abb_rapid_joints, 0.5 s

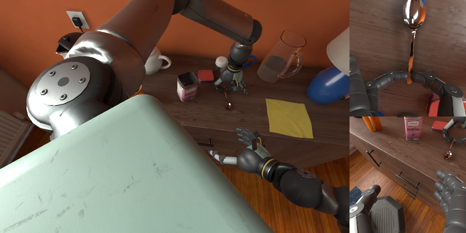R joints 41 34 -63 129 -55 -26 157, 373 115 107, 8 76 -65, 99 -11 0, 106, tips 0 -63 145, 23 61 147, 0 61 147, -23 61 147. L joints 96 38 -123 80 -60 8 94, 614 323 5, 2 -2 -100, -78 63 -3, 3, tips 0 14 128, 23 -97 134, 0 -6 129, -23 -97 135. Torso joints 721. Camera 119 77 634, 29 39 -88, 80 -60 -1
T_ROB_R: MoveAbsJ [41.1,33.8,-63.0,128.6,-54.8,-26.0,157.2], vmax, fine, tool0;
T_ROB_R: g_MoveTo 106.1;
T_ROB_R: Set_thumb [0.0,-63.0,145.0];
T_ROB_R: Set_index [23.0,60.8,146.9];
T_ROB_R: Set_middle [0.0,60.8,146.9];
T_ROB_R: Set_ring [-23.0,60.6,146.8];
T_ROB_L: MoveAbsJ [96.2,38.3,-122.9,79.9,-60.3,8.1,93.8], vmax, fine, tool0;
T_ROB_L: g_MoveTo 2.9;
T_ROB_L: Set_thumb [0.0,14.2,128.0];
T_ROB_L: Set_index [23.0,-96.6,134.4];
T_ROB_L: Set_middle [0.0,-6.4,129.4];
T_ROB_L: Set_ring [-23.0,-96.5,134.5];
Set_torso [720.6];

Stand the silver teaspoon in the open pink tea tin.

T_ROB_R: MoveAbsJ [41.0,34.0,-63.0,128.8,-54.7,-26.1,157.1], vmax, fine, tool0;
T_ROB_R: g_MoveTo 106.7;
T_ROB_R: Set_thumb [0.0,-63.1,145.0];
T_ROB_R: Set_index [23.0,60.9,146.8];
T_ROB_R: Set_middle [0.0,61.2,146.8];
T_ROB_R: Set_ring [-23.0,61.0,146.7];
T_ROB_L: MoveAbsJ [100.6,39.8,-121.1,83.1,-65.0,9.2,94.5], vmax, fine, tool0;
T_ROB_L: g_MoveTo 0.0;
T_ROB_L: Set_thumb [0.0,10.6,127.1];
T_ROB_L: Set_index [23.0,-90.8,138.8];
T_ROB_L: Set_middle [0.0,-1.9,127.7];
T_ROB_L: Set_ring [-23.0,-90.6,138.9];
